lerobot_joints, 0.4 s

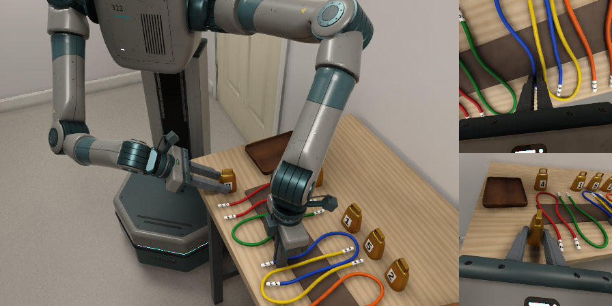R joints 41 -5 -58 90 -106 68 -42, 427 323 23, -30 81 -50, 94 34 0, 33. L joints -63 131 28 84 -64 53 -48, 625 502 12, 0 0 -100, 90 43 0, 6. Torso joints 639. Camera 1146 491 814, -72 -15 -68, -21 98 0
{"right_j1.pos": 40.5, "right_j2.pos": -5.0, "right_j3.pos": -57.6, "right_j4.pos": 90.1, "right_j5.pos": -106.3, "right_j6.pos": 68.1, "right_j7.pos": -42.5, "right_grip.pos": 26, "left_j1.pos": -62.8, "left_j2.pos": 131.1, "left_j3.pos": 27.8, "left_j4.pos": 84.3, "left_j5.pos": -63.5, "left_j6.pos": 53.2, "left_j7.pos": -47.6, "left_grip.pos": 5, "t1.pos": 638.7}

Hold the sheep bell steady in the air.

{"right_j1.pos": 40.9, "right_j2.pos": -5.2, "right_j3.pos": -57.5, "right_j4.pos": 90.4, "right_j5.pos": -106.3, "right_j6.pos": 68.4, "right_j7.pos": -41.8, "right_grip.pos": 18, "left_j1.pos": -60.4, "left_j2.pos": 130.5, "left_j3.pos": 27.5, "left_j4.pos": 85.1, "left_j5.pos": -63.4, "left_j6.pos": 55.0, "left_j7.pos": -48.0, "left_grip.pos": 0, "t1.pos": 638.8}
